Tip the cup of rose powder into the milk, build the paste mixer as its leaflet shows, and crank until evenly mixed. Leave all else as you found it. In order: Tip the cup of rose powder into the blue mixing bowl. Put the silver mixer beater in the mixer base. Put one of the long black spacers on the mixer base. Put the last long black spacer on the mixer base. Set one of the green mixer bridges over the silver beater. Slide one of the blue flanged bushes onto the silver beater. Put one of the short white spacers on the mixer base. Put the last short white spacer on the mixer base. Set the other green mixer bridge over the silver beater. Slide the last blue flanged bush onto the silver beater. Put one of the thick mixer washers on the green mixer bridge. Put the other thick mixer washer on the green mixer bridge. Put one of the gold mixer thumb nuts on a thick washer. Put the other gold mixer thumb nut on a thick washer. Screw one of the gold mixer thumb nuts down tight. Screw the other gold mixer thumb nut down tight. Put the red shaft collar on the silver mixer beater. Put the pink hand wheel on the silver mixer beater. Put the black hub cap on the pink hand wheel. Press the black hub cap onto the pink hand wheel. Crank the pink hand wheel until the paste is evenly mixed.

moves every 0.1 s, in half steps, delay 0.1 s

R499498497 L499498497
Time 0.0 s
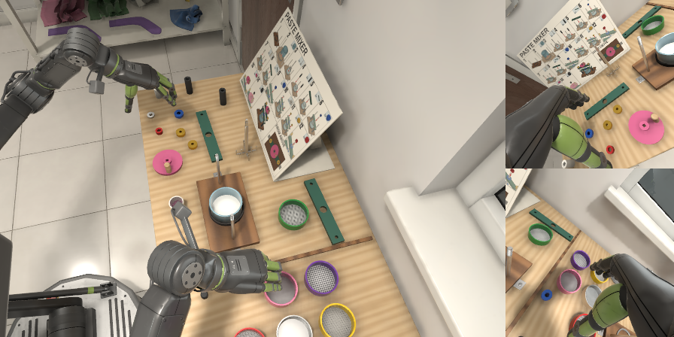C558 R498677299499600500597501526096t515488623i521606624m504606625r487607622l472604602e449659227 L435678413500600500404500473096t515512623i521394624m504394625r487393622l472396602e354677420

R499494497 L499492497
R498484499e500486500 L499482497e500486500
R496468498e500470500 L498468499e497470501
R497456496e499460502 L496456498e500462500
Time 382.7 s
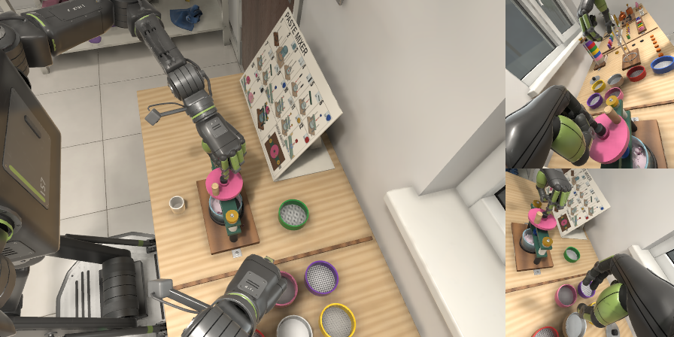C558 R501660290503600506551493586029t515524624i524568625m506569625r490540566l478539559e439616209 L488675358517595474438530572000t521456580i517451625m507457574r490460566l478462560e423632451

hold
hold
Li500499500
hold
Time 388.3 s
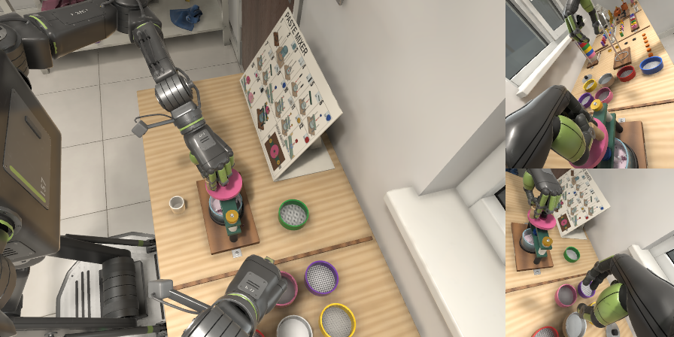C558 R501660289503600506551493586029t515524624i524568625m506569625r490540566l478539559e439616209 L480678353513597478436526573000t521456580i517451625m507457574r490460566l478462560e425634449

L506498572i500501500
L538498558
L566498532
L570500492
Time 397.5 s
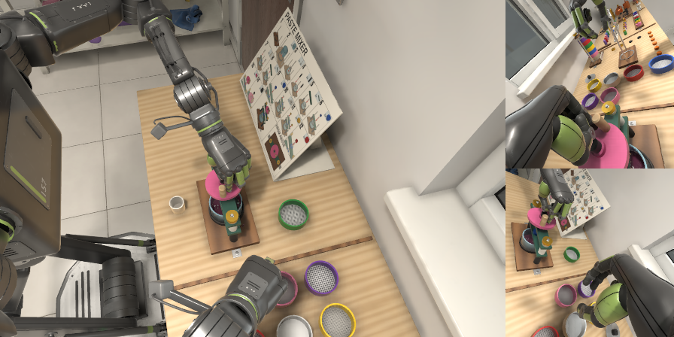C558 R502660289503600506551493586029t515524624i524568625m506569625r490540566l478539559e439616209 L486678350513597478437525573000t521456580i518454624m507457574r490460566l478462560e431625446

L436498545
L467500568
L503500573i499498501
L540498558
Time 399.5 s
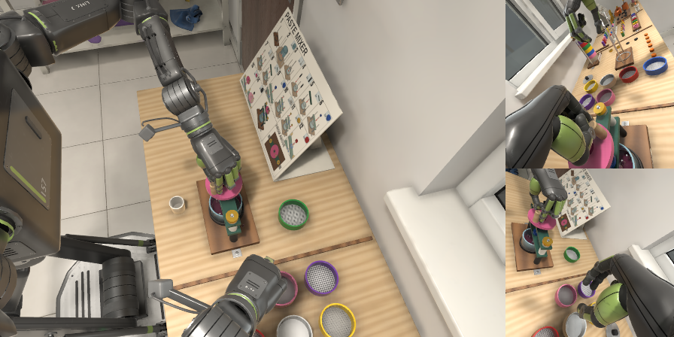C558 R501660290503600506551493586029t515524624i524568625m506569625r490540566l478539559e439617209 L484678350513597477437525573000t521456580i517453624m507457574r490460566l478462560e431624446

hold
hold
hold
hold
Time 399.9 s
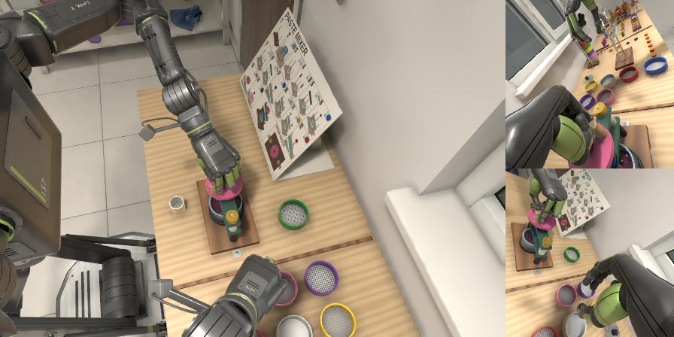C558 R502660289503600506551493586029t515524624i524568625m506569625r490540566l478539559e439617209 L485678350513597477437525573000t521456580i517453624m507457574r490460566l478462560e431624446

Li500499500
hold
Li500498501
hold
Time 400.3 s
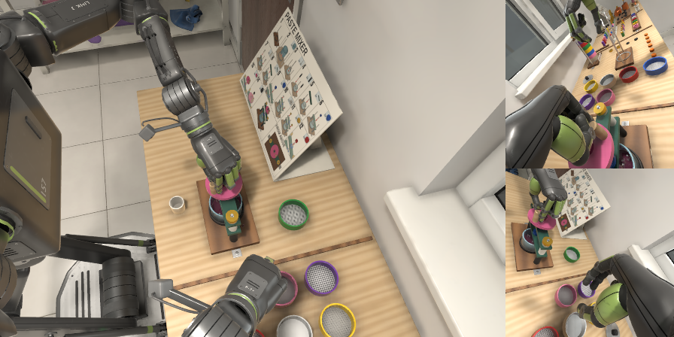C558 R502660289503600506551493586029t515524624i524568625m506569625r490540566l478539559e439617209 L485678350513597477437525573000t521456580i518454624m507457574r490460566l478462560e431624446

Li499497501
Li500499500
hold
hold
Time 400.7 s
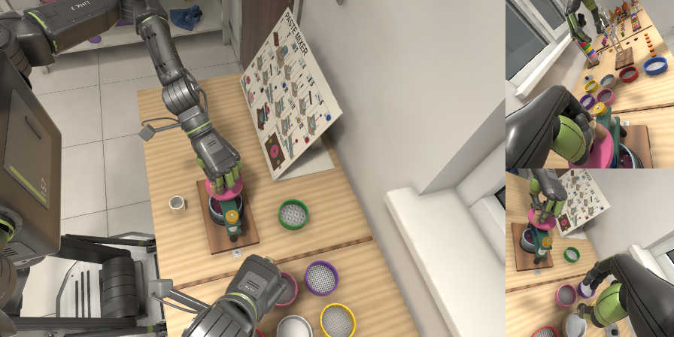C558 R502660289503600506551493586029t515524624i524568625m506569625r490540566l478539559e439617209 L484678350513597477437525573000t521456580i517452624m507457574r490460566l478462560e431624446

Li500501500
Li500502499
Li500501500
Li500499500
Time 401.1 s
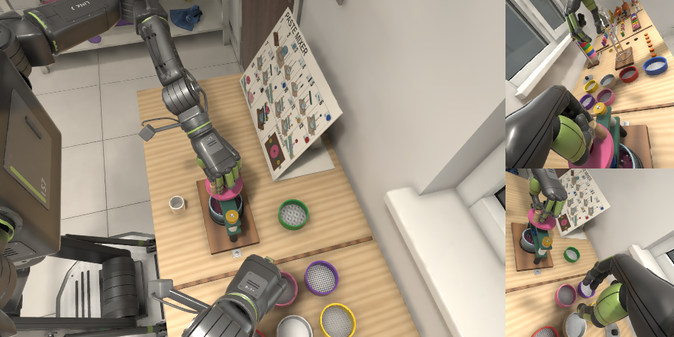C558 R502660289503600506551493586029t515524624i524568625m506569625r490540566l478539559e439617209 L485678350513597477437525573000t521456580i517453624m507457574r490460566l478462560e431624446

hold
hold
hold
hold
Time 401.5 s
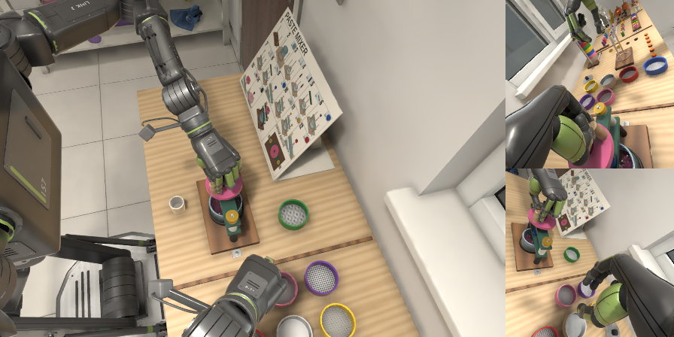C558 R502660289503600506551493586029t515524624i524568625m506569625r490540566l478539559e439617209 L485678350513597477437525573000t521456580i518454624m507457574r490460566l478462560e431624446

hold
Li499497501
hold
Lt499499500i499497501
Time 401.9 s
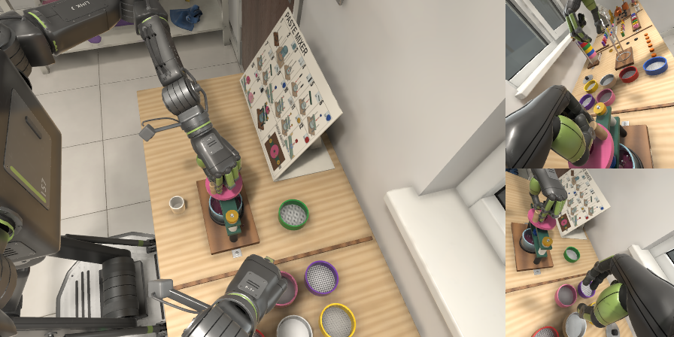C558 R502660289503600506551493586029t515524624i524568625m506569625r490540566l478539559e439617209 L485678350513597477437525573000t521456580i517453624m507457574r490460566l478462560e431624446

Lt500499500i500499500
hold
hold
Li500501500
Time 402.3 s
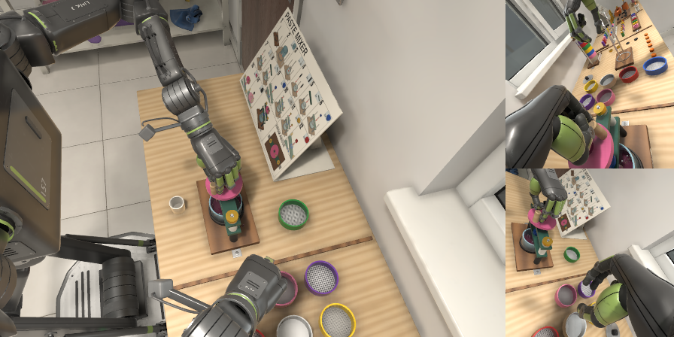C558 R502660289503600506551493586029t515524624i524568625m506569625r490540566l478539559e439617209 L484678350513597477437525573000t521455580i517452624m507457574r490460566l478462560e431624446

Li500502499
Li500501500
Li500499500
hold
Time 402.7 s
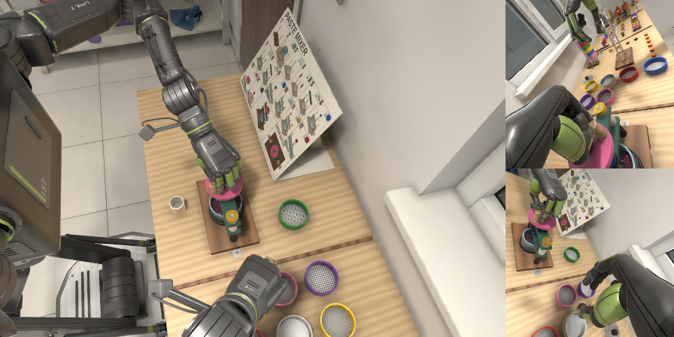C558 R502660289503600506551493586029t515524624i524568625m506569625r490540566l478539559e439617209 L485678350513597477437525573000t521455580i517452625m507457574r490460566l478462560e431624446

hold
hold
hold
Li499498501
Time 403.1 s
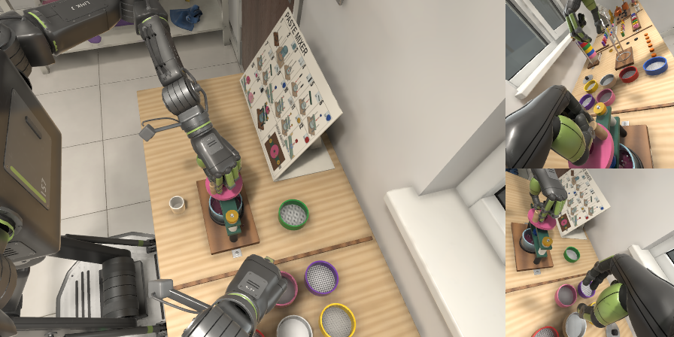C558 R502660289503600506551493586029t515524624i524568625m506569625r490540566l478539559e439617209 L485678350513597477437525573000t521456580i518454624m507457574r490460566l478462560e431624446

Li499497501
hold
Li500499500
hold
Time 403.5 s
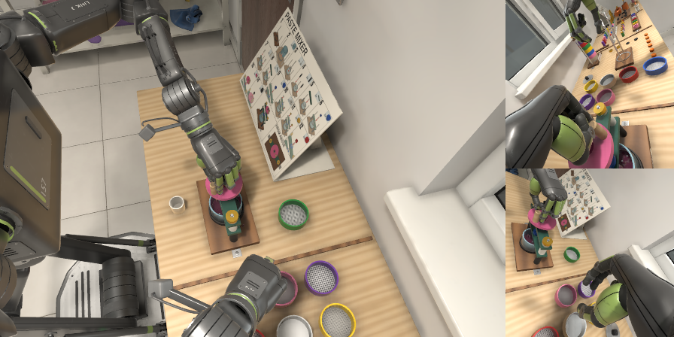C558 R502660289503600506551493586029t515524624i524568625m506569625r490540566l478539559e439617209 L484678350513597477437525573000t521455580i517452625m507457574r490460566l478462560e431624446

hold
hold
hold
Li499497501
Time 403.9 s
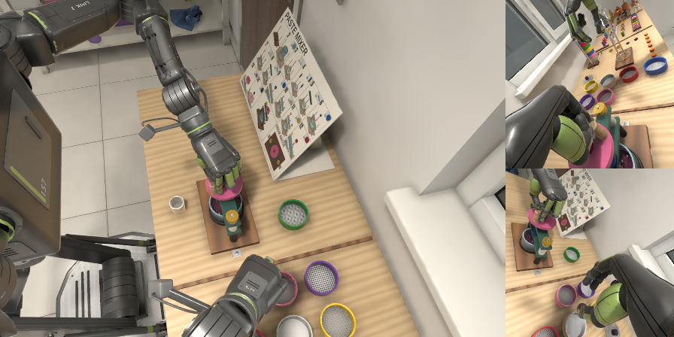C558 R502660289503600506551493586029t515524624i524568625m506569625r490540566l478539559e439617209 L485678350513597477437525573000t521456580i517453624m507457574r490460566l478462560e431624446

hold
Lt499500500
L479498515i500499500
L453498535t500501500i500501500
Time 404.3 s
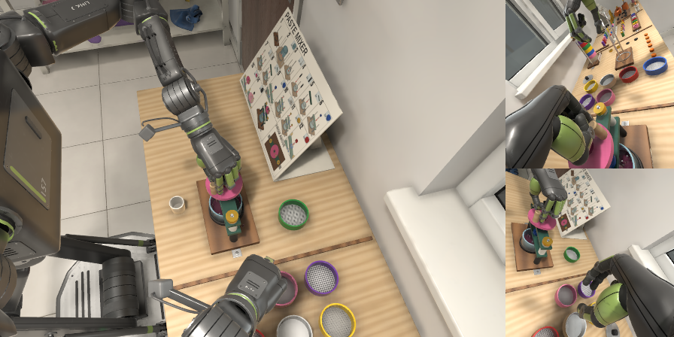C558 R502660289503600506551493586029t515524624i524568625m506569625r490540566l478539559e439617209 L484678350513597477437525573000t521455580i517451625m507457574r490460566l478462560e431624446

L458498557
L487498573t501500500
L526498565
L559498543i500501500e514458493
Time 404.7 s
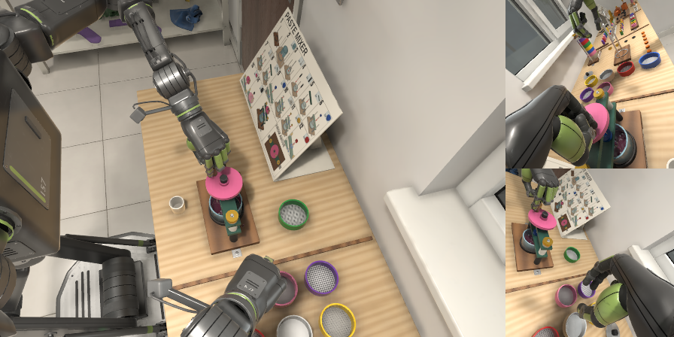C558 R501660290503600506550493586029t515524624i524568625m506569625r490540566l478539559e439617209 L479678363513597477437526573000t521456580i517452625m507457574r490460566l478462560e420622455

L573498507
L570498471
L540498442
L503496426
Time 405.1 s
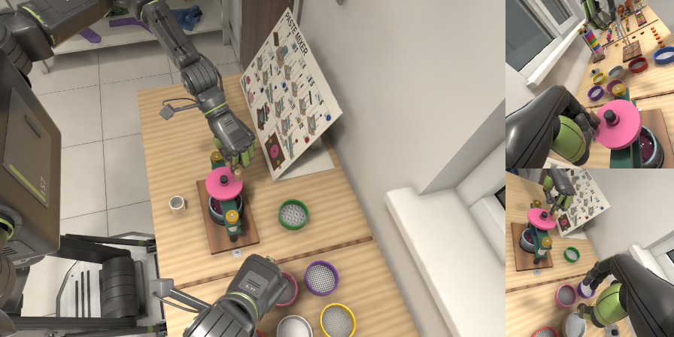C558 R502660290503600506551493586029t515524624i524568625m506569625r490540566l478539559e439616209 L494678360512597477437525573000t521456580i517454624m507457574r490460566l478462560e430617448

L466496435i500498501
L435498458500500500500
L425496494
L429496533e452502541
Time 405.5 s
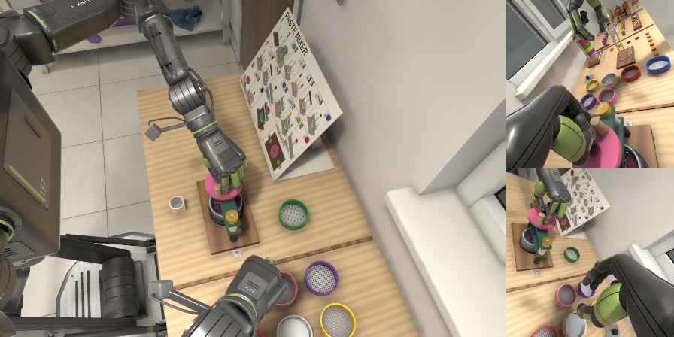C558 R501660289503600506551493586029t515524624i524568625m506569625r490540566l478539559e439616209 L485678350512597478437525573000t521456580i517452625m507457574r490460566l478462560e432621445

L455498560e445484543
L491500574e451468537
L528500565e479458517
Re502498501 L559500545e512458493
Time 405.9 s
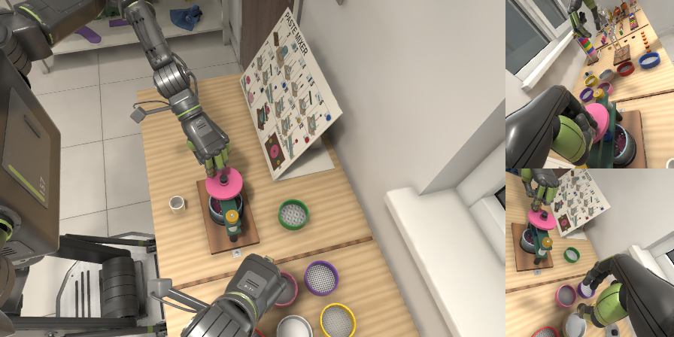C558 R501660290503600506550493586029t515524624i524568625m506569625r490540566l478539559e439616209 L479678363512597478437525573000t521456580i517451625m507457574r490460566l478462560e421619454

L570498508i500501500e541472472
L568496470e557490457
L541496440i499501500
L503498426
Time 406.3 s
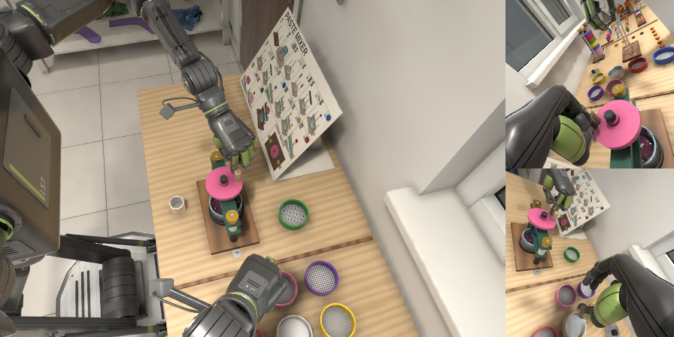C558 R502660290503600506551493586029t515524624i524568625m506569625r490540566l478539559e439616209 L494678362512597478437525573000t521456580i518453624m507457574r490460566l478462560e428613449

L466496435
L437498458
L427498495i500501500
L429498533
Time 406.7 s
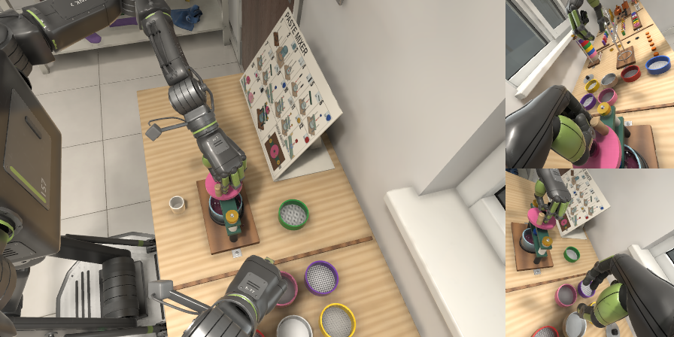C558 R501660289503600506551493586029t515524624i524568625m506569625r490540566l478539559e439617209 L485678350512597478437525573000t521456580i517452624m507457574r490460566l478462560e433619445

L455498560i499500500
L489500574
Re500500500 L526500565i500499500e480450513
L559498543
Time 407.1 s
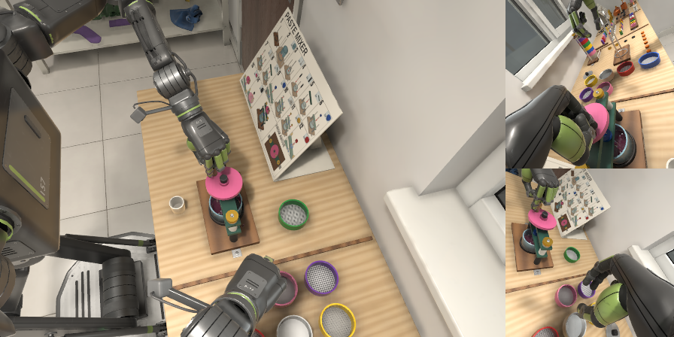C558 R501660290503600506550493586029t515524624i524568625m506569625r490540566l478539559e439617209 L480678364512597477437525573000t521456580i517452624m507457574r490460566l478462560e421615454

L573496507
L568498470i499498501
L540498442i499497501
L503498426i499499501
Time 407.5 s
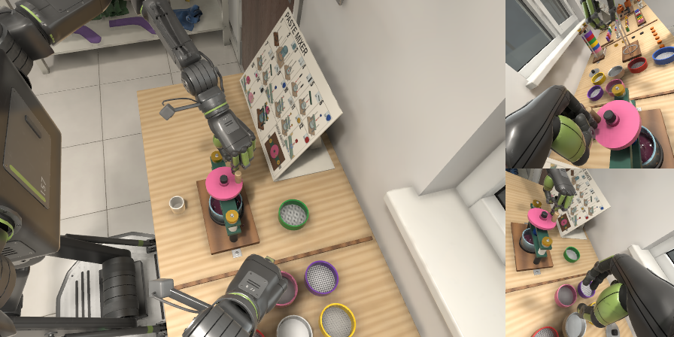C558 R502660290503600506551493586029t515524624i524568625m506569625r490540566l478539559e439617209 L494678362512597478437525573000t521456580i517451625m507457574r490460566l478462560e429611448

L465496437i500502499
L435496458
L426496497i500499500
L431498533i499498501
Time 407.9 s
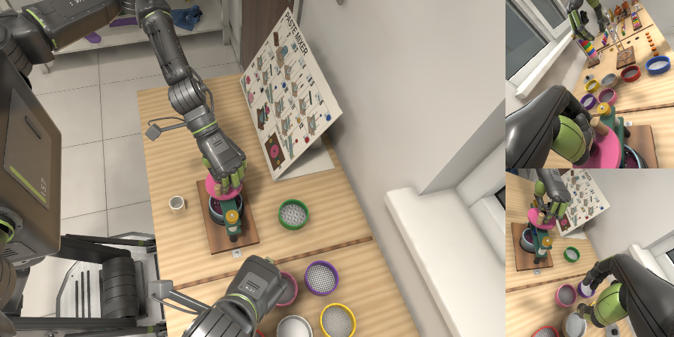C558 R502660289503600506551493586029t515524624i524568625m506569625r490540566l478539559e439617209 L485678350512597478437525573000t521456580i517452624m507457574r490460566l478462560e433617445

L455500559i499497501e447486544
Re502500501 L489502574i500499500e454460533
L526498565i501505498e480448511
L559498545i500502499e514446487
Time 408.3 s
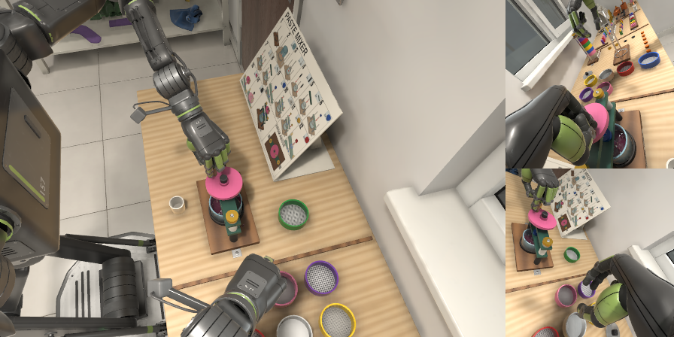C558 R501660290503600506550493586029t515524624i524568625m506569625r490540566l478539559e439617209 L480678364512597477437525573000t521456580i517453624m507457574r490460566l478462560e422612454

L571498506e539474471
L568496469i500499500
L540500442
L504498429
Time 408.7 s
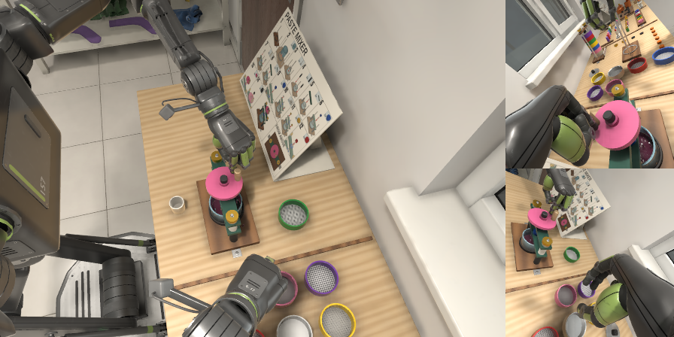C558 R502660290503600506551493586029t515524624i524568625m506569625r490540566l478539559e439616209 L494678360512597478437525574000t521456580i518455623m507457574r490460566l478462560e432610446

L467496437i499495502
L438496463
L444496485i499497501
L472498497i499498501
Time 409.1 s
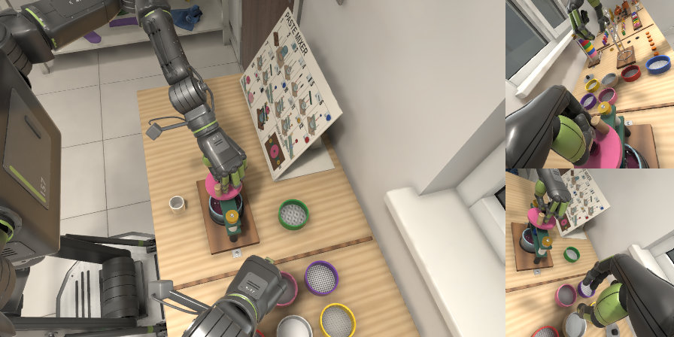C558 R501660289503600506551493586029t515524624i524568625m506569625r490540566l478539559e439616209 L485678350512597478437525573000t521456580i517452625m507457574r490460566l478462560e432618446

Li500499500
hold
Li500501500
Li500502499
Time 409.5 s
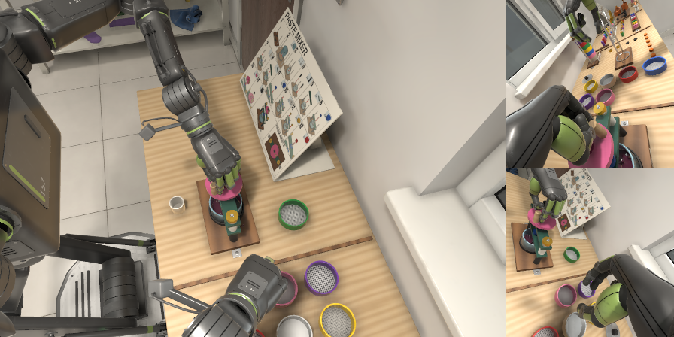C558 R502660289503600506551493586029t515524624i524568625m506569625r490540566l478539559e439616209 L485678350512597478437525573000t521456580i517451625m507457574r490460566l478462560e432618446

Li500502500
hold
hold
Li500502500
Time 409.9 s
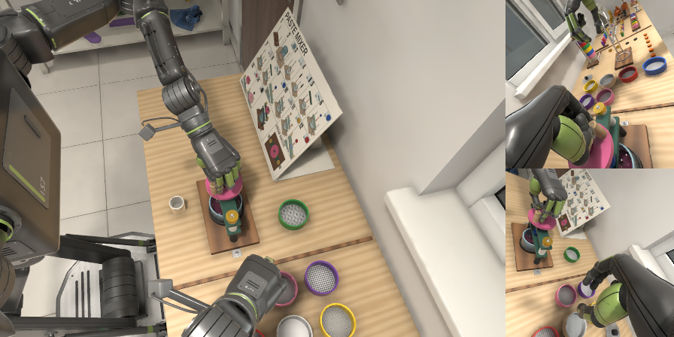C558 R501660290503600506551493586029t515524624i524568625m506569625r490540566l478539559e439616209 L484678350512597478437525573000t521456580i517452624m507457574r490460566l478462560e432618446

hold
Li500501500
Li500499500
hold
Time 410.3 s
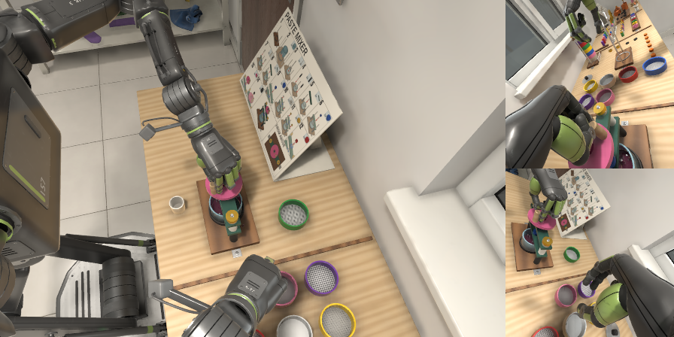C558 R502660289503600506551493586029t515524624i524568625m506569625r490540566l478539559e439616209 L484678350512597478437525573000t521456580i517453624m507457574r490460566l478462560e432618446

hold
hold
hold
hold
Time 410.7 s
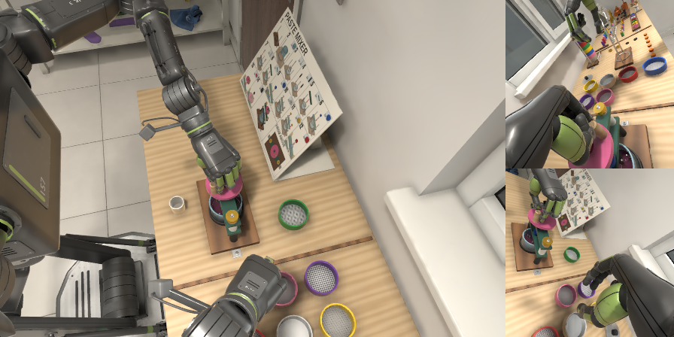C558 R502660289503600506551493586029t515524624i524568625m506569625r490540566l478539559e439616209 L484678350512597478437525573000t521456580i517452624m507457574r490460566l478462560e432618446

hold
hold
hold
hold
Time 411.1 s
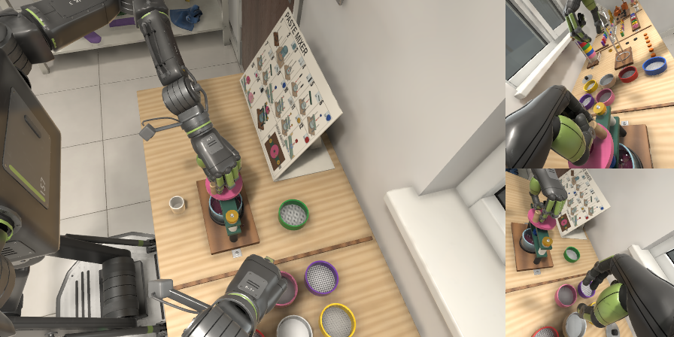C558 R502660289503600506551493586029t515524624i524568625m506569625r490540566l478539559e439616209 L484678350512597478437525573000t521456580i517452624m507457574r490460566l478462560e432618446

hold
hold
hold
hold
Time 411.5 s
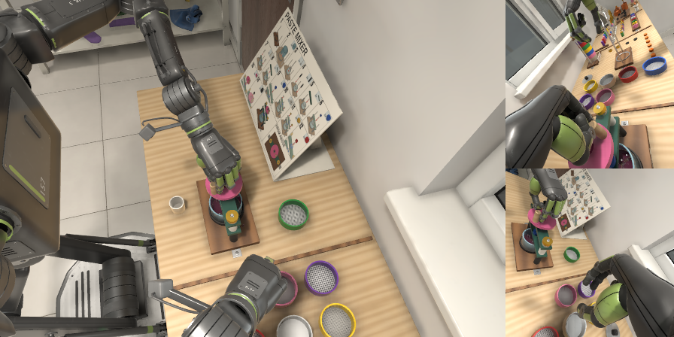C558 R502660289503600506551493586029t515524624i524568625m506569625r490540566l478539559e439616209 L484678350512597478437525573000t521456580i517452624m507457574r490460566l478462560e432618446

hold
hold
hold
hold
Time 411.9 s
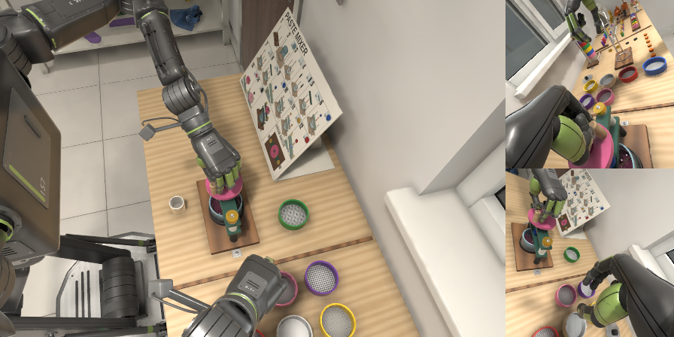C558 R502660289503600506551493586029t515524624i524568625m506569625r490540566l478539559e439616209 L484678350512597478437525573000t521456580i517452624m507457574r490460566l478462560e432618446

L469498523
L448498546
L466498565i499497501
L501498573e462454525
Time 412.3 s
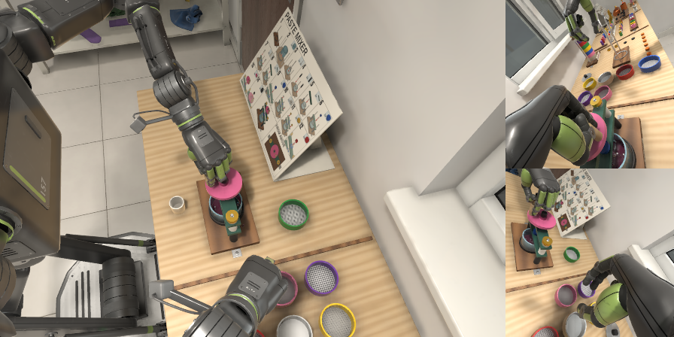C558 R501660290503600506551493586029t515524624i524568625m506569625r490540566l478539559e439616209 L478678359513597478437525573000t521456580i517451625m507457574r490460566l478462560e423617453

L541500556e499440498
L568498531e527452478
L572498492e547482463
L559498458e555504457
